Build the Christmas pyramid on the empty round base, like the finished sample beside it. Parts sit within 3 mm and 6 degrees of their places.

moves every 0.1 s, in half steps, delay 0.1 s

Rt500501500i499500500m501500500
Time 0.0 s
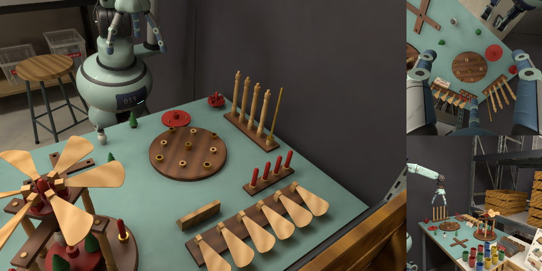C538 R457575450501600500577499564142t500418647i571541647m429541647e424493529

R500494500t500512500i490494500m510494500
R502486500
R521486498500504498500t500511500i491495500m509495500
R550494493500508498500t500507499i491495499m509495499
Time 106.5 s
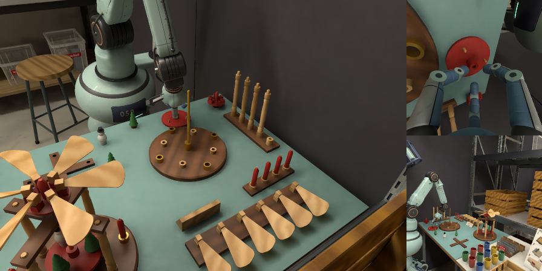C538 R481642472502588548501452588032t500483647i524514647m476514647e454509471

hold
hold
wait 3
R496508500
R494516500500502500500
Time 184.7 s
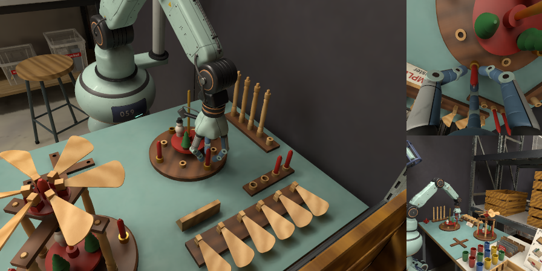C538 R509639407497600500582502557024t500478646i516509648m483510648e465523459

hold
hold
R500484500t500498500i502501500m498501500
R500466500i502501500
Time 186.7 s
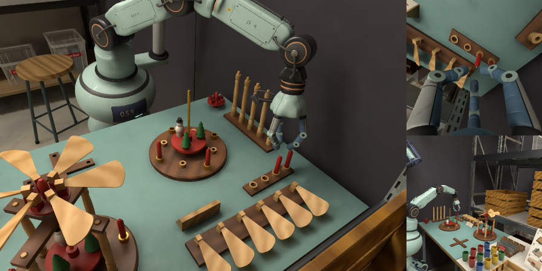C538 R561625405501598480583510555026t500479647i518511647m482510647e488543463

R500510500
R500506500
hold
hold
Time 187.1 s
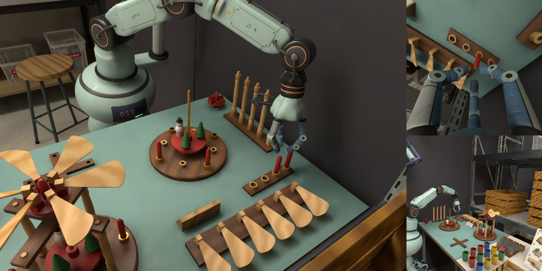C538 R561627405502598480583510555026t500479647i518511647m482510647e489545463

hold
R498512500498500498500
R498526498
R500546498500500498500
R502558500
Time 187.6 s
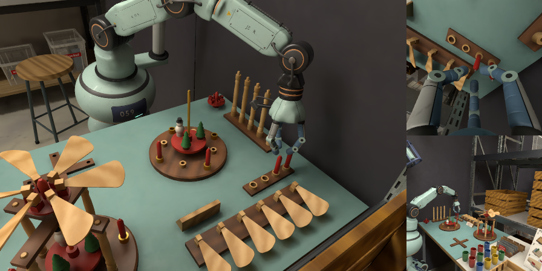C538 R561629404502598480583509555026t500479647i518511647m482510647e489545463

R500554500
R500536500
R500518500
hold
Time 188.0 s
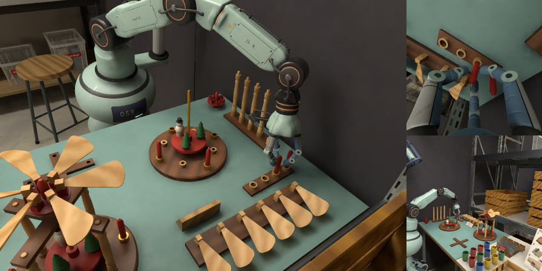C538 R561640404503598480583509555026t500479647i518511647m482510647e490549461

hold
hold
Rt500509500i492495500m508496500
hold
Rt500508500m507496500
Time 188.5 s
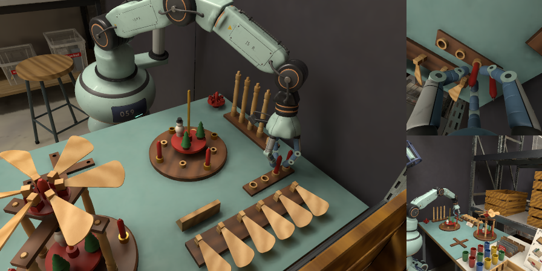C538 R561640404503598480583509555019t500483647i516509647m485509647e490549461

hold
Rt500504499i496498499m504497499
Rt500505499i495497498m505496498
Rt500506498i493497497m507495497
Rt500507497i492496496m508494496
Rt500508496i491495495m510493495
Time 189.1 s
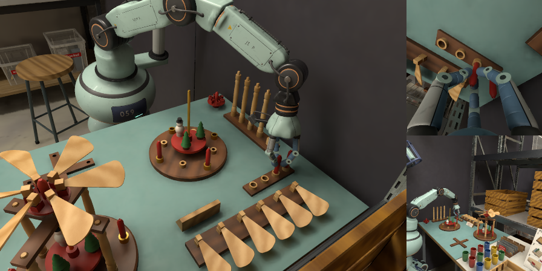C538 R561640404503598480583509555010t500488648i512507648m488507648e490549461

Rt500508495i490494493m511493493
hold
hold
R500488500
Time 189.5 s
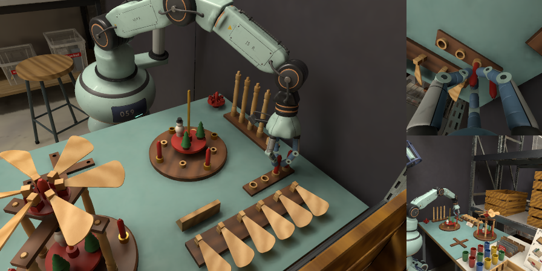C538 R561640404503598480583509555009t500488647i511506647m489506647e490549461

R500474500
R498466502
R494468506500502500500
R479472519500504500500
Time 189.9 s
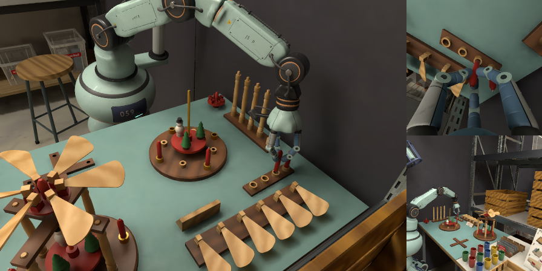C538 R560635405503598480583509555009t500488646i512506646m489506647e489547462

R458482537502506500500
R432484560504510500500
R413486577504514500500
R404488584504516500500
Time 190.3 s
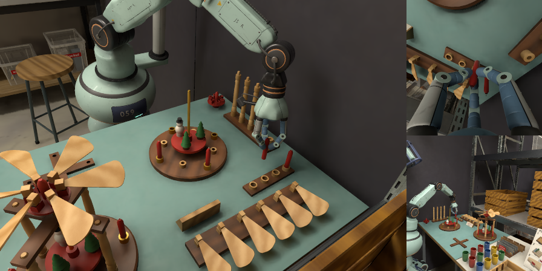C538 R549631414502598481586508550009t500488646i512506646m489506647e483533466

R402492584506516502500
R405494582506516502500
R413496577504514500500
R426496565504512502500
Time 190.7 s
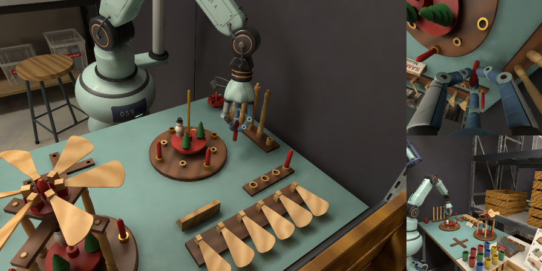C538 R529629432500599483592507540009t500488646i512506646m489506647e470515475

R438500554504510502500
R460504536504508502500
R475508522
R487514511
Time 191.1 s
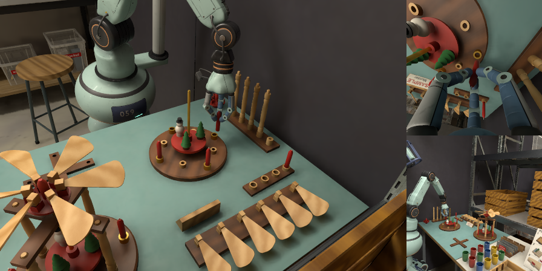C538 R517629443499599485594506534009t500488646i512506646m489506647e461508481

R498516504
R500514500
R500508500
hold
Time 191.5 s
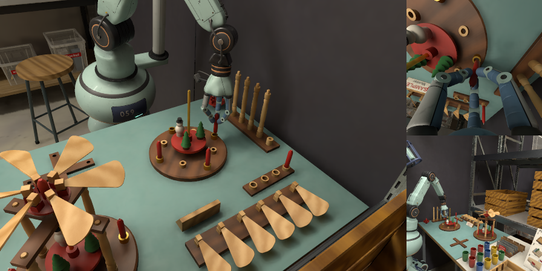C538 R516632444498599485594507533009t500488646i512506646m489506647e462508481

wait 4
R500502500
R498506500498502500500
R496510500
R498510500
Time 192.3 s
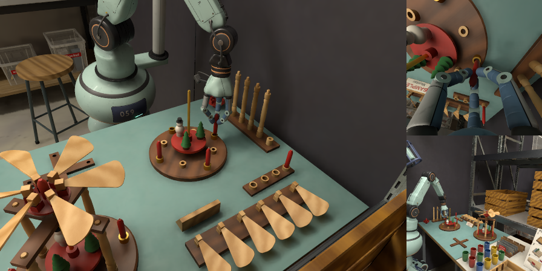C538 R516633444498599485594507533009t500488646i512506646m489506647e462509480

R500510500
R500512500
R500512500
R500512500
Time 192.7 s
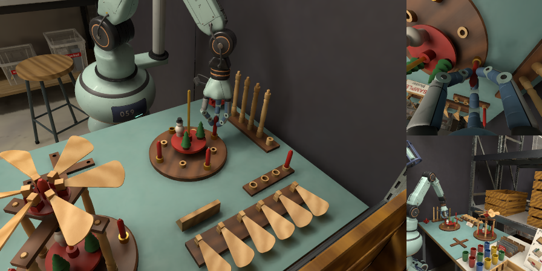C538 R516635444498599485594507533009t500488646i512506646m489506647e463510480

R500512500
R500510500
R500508500
R500506500
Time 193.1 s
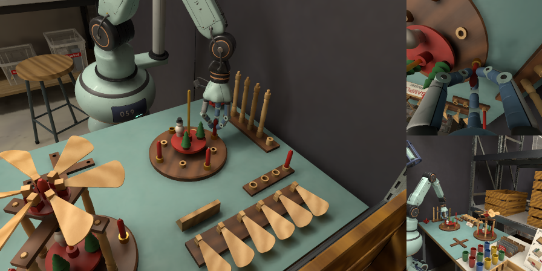C538 R516638444498599485594507533009t500488646i512506646m489506647e465511479

R500504500
hold
hold
R500500500
hold
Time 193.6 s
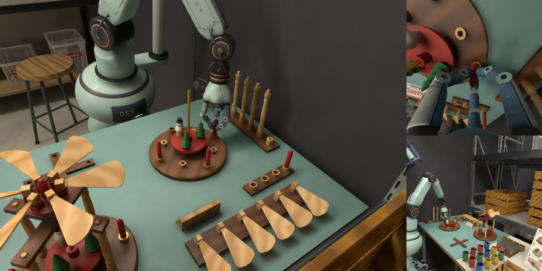C538 R516638444498599485594507533009t500488646i512506646m489506647e465511479

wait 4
Rt500490500i508505500m492504500
Rt500486499i508505499m492505499
Ri508505499m492505499
Rt500494500i505503500m495503500
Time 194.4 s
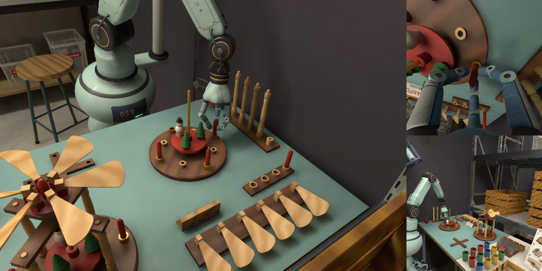C538 R515638444498599485594507533023t500478646i517509645m484509646e465511479

Rt500503501i500500501m499500501
Rt500506501i498499501m501499501
Ri497499501m502499501
Rm502499500
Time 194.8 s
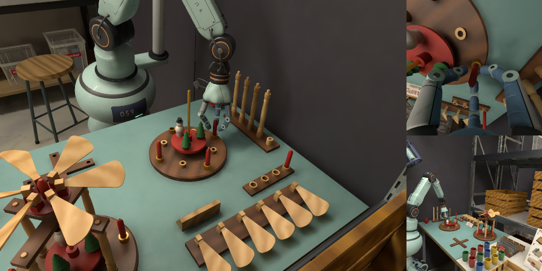C538 R515638444498599485594507533026t500479646i518510646m482510646e465511479

hold
hold
R500484500t500498500i502501500m498501500
R500466500
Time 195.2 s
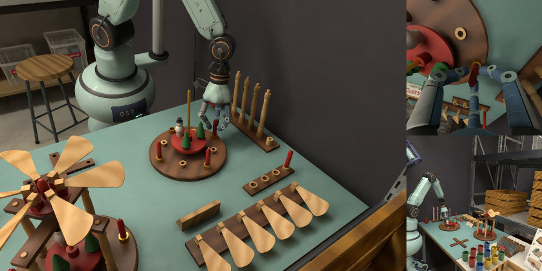C538 R515638444498599485594507533023t500481646i517510647m483510647e465511479

R500446500
R500436500
R506448496500498500500
R519470489498496500500
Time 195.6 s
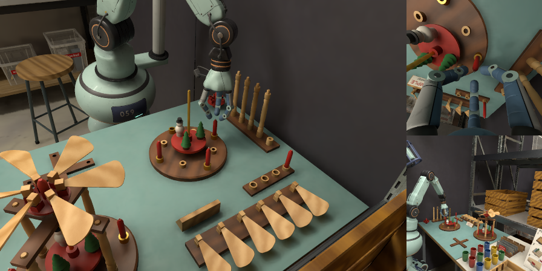C538 R516626443498599485594507533027t500479646i519511647m481511647e459507482

R546484473498494500500
R571490458498492500500
R594494446498488500500
R606496437498484500500
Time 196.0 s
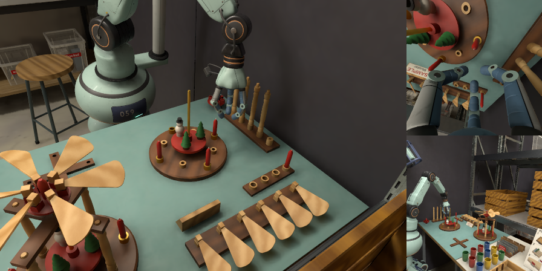C538 R527623437499599483592507538027t500479646i519511647m481511647e463509481

R611498433496484500500
R612500433496486500500
R608502437496486500500
R600502442496486500500
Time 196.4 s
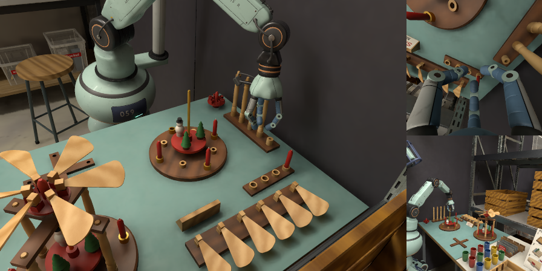C538 R551622422500598482587509548027t500479646i519511647m481511647e478524473

R581502453496488498500
R565504462496492498500
R546508471496494498500
R531510480
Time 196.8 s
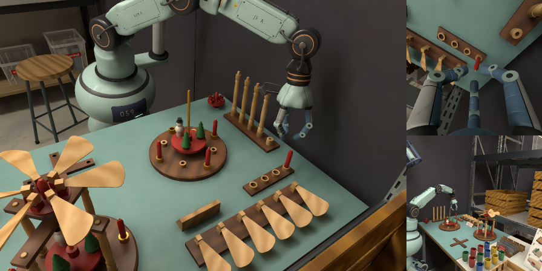C538 R568623413502598480583510554027t500479646i519511647m481511647e491543467

R515512489498498500500
R504514496
R500512500
hold
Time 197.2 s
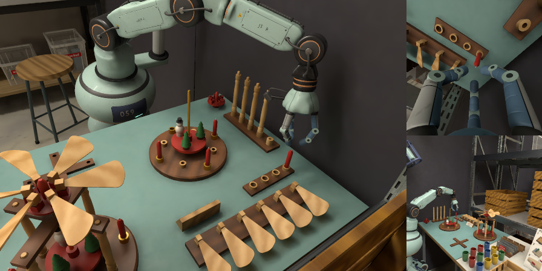C538 R571626411502598479582510556027t500479646i519511647m481511647e494551466

R500502500
hold
hold
R500508500502500498500
R498516498
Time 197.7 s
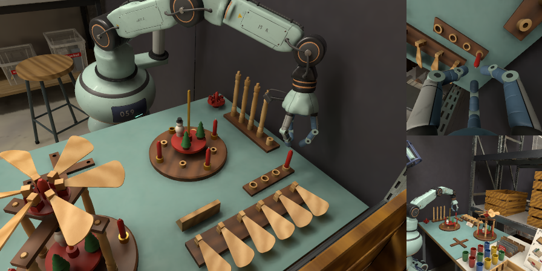C538 R571626411502598479583510556027t500479646i519511647m481511647e494551466

R498530498
R500542500500500498500
R500550502
R500546500
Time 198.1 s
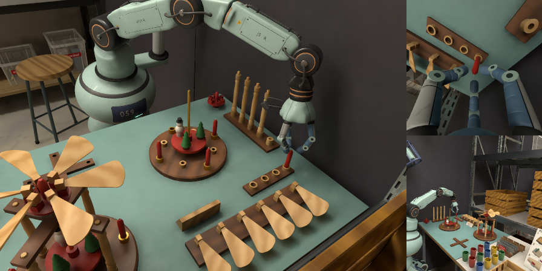C538 R570634411503598480583508556027t500479646i519511647m481511647e494552465

R500536500
R500524500
R502510500
hold
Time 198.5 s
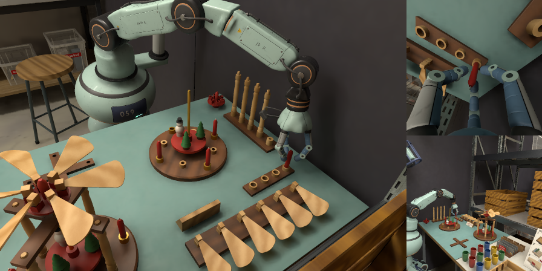C538 R570641411504598480583508555027t500479646i519511647m481511647e495555465

hold
hold
Rt500510500i491495500m509495500
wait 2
Rt500503500
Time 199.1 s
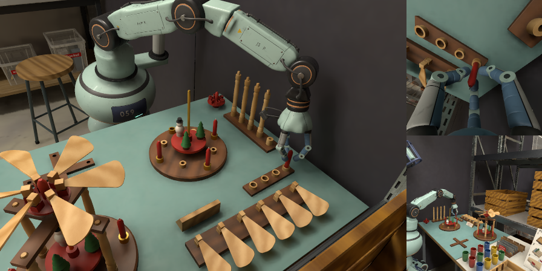C538 R571641411504598480583508556015t500485647i514508647m486508647e495555465

Rt500503500i496498499m504497499
Rt500504499i494497498m506496498
Rt500505498i493496497m508495497
Rt500506497i491495496m509495495
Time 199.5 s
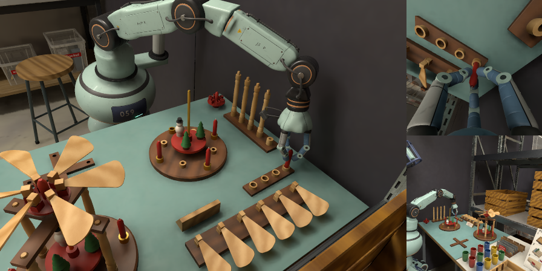C538 R571641411504598480583508556010t500487648i512507648m488507648e495555465

Rt500506496i490495495m510494494
Rt500507495i489495494m511494492
hold
hold
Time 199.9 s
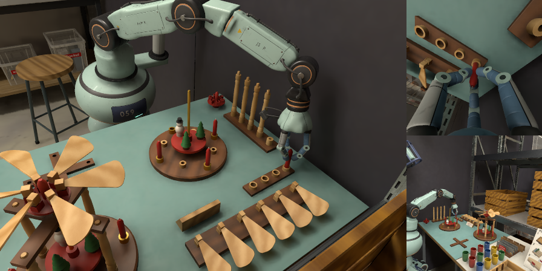C538 R571641411504598480583508556009t500487646i511506647m489506647e495555465

R500486500
R498472500
R496460502
R492454505
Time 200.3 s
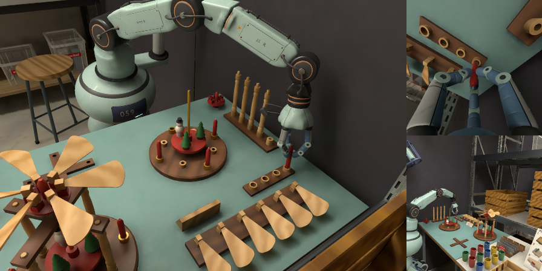C538 R570637411504598480583508556009t500488646i511506647m489506646e495554465

R472454524
R447462547502500500500
R421472569
R406484584504500502500
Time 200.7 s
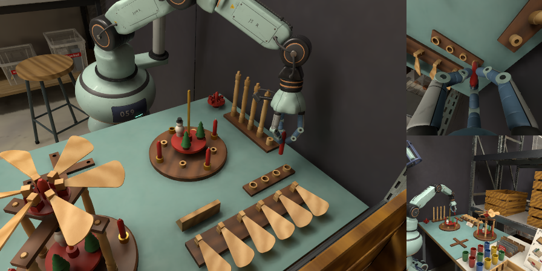C538 R562628418504598480583508556009t500488646i511506647m489506646e489540468

R398496592
R396502592504500502500
R396502590
R392504587504500502500
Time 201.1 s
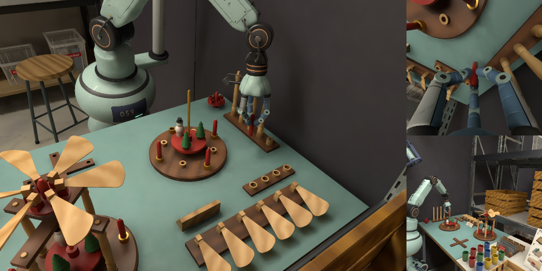C538 R540627437504598482583507556009t500488646i511506647m489506646e474518477

R393504581
R385504575504500502500
R378504556506500502500
R373506536
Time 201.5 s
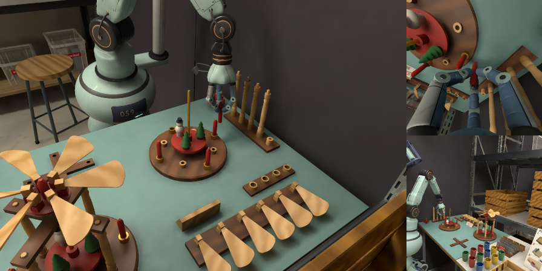C538 R516627454504599483583506556009t500488646i511506647m489506646e458505486

R375506508
R385504485504500502500
R402504472
R420506471502500504500
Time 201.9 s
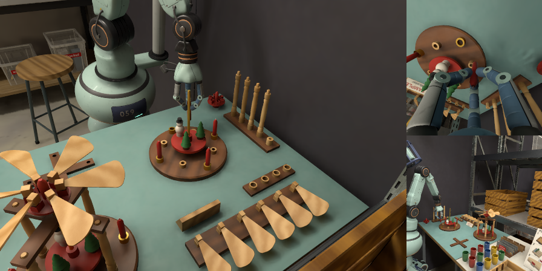C538 R490628455504599486582505556009t500488646i511506647m489506646e443498491

R441508476
R461512483
R481516491
R494518496
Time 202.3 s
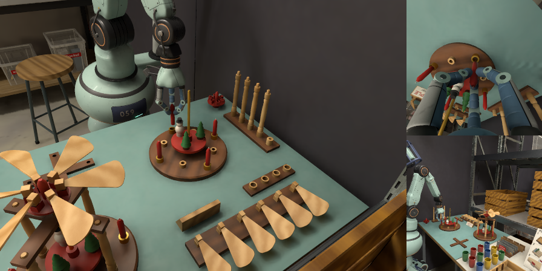C538 R479630451502599486582506556009t500488646i511506647m489506646e438497491

R500514498
hold
R500502500
hold
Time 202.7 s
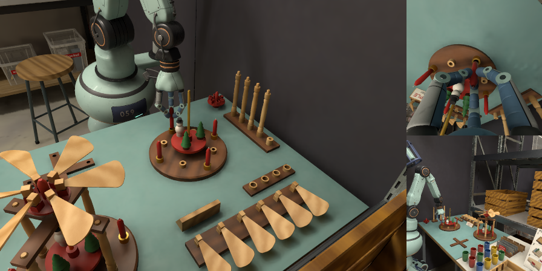C538 R479633450502599486582506556009t500488646i511506647m489506646e440498489

hold
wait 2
R500500498504500500500
R500504494514500501500
R502506494516500501500
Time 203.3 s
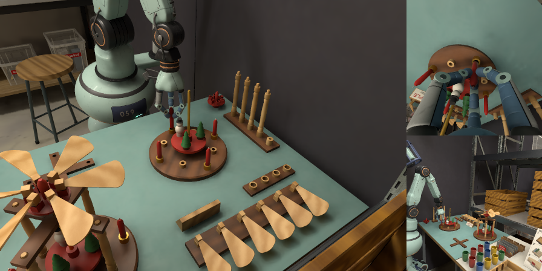C538 R479633450502599487582506556009t500488646i511506647m489506646e440498489

R502510498
R500510500
R500512502
R500512500
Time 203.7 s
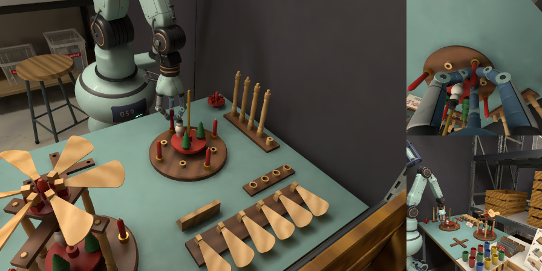C538 R479635450501600494582502557009t500488646i511506647m489506646e443499486

R500512500
R500512500
R500510500
R500508500
